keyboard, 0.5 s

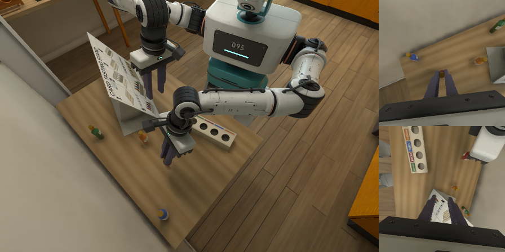R -127 468 409, -15 98 -8, -69 -16 -71, 40. L -86 565 199, -29 94 -19, -53 1 85, 17. Base. Camera 718, -1 87 50, 100 1 0

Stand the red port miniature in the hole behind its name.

R> a56 r63 s7 k3 e8 l3 L> d38 r5 w49 q19 x17
